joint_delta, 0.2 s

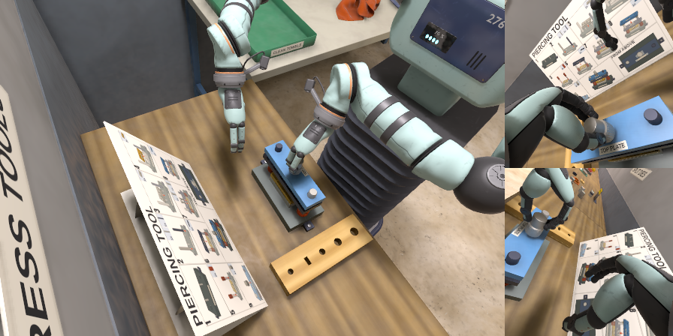R joints 43 57 -38 100 99 -72 6, 491 -207 187, 0 0 -100, 59 81 0, 65, tips 13 0 104, 20 78 105, 5 79 105. L joints 73 12 -75 97 79 -126 148, 415 -75 164, 0 0 -100, -98 -19 0, 21, tips 13 -22 105, 20 -55 106, 5 -56 106. Torso joints 374. Base. Camera 784 114 741, -40 -35 -85, -75 66 9

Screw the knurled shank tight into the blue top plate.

R500500500500500500500499i500501500m500500500 L475578506571366731160484t500491497i500504498m500506498 B500500500
